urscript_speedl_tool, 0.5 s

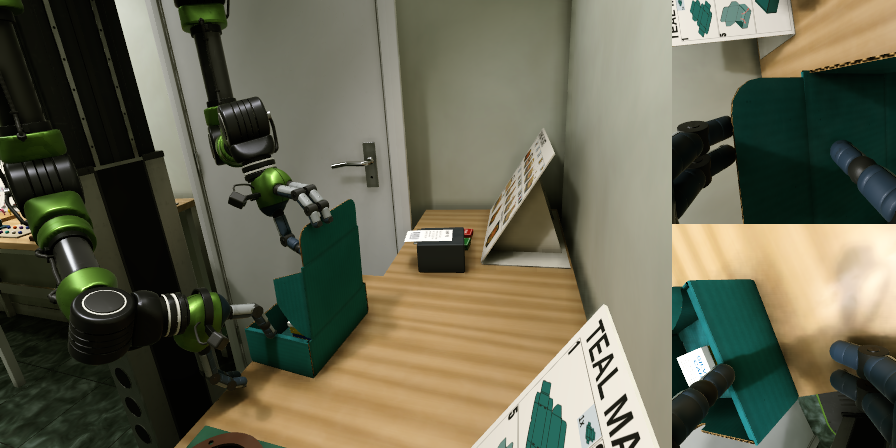R -191 391 562, 45 83 33, -62 55 -56, 69, tips 0 -45 146, 12 41 147, -12 41 146. L -67 217 618, 56 58 -58, -40 81 42, 68, tips 0 43 145, 12 -42 147, -12 -42 147. Base. Camera 1247, -4 31 95, 99 13 0

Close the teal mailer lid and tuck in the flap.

speedl(in_tool([0.000, 0.000, 0.000, 0.00, 0.00, 0.00]), a=5) # right
rq_move(147) # right
set_thumb([0.000, 0.006, -0.002]) # right
set_index([0.000, 0.000, 0.000]) # right
set_middle([0.000, 0.000, 0.000]) # right
speedl(in_tool([0.009, 0.030, 0.010, 0.90, -0.02, 0.00]), a=5) # left
rq_move(117) # left
set_thumb([0.000, 0.000, 0.000]) # left
set_index([0.000, 0.000, 0.000]) # left
set_middle([0.000, 0.000, 0.000]) # left
set_base([0.000, 0.000, 0.000])
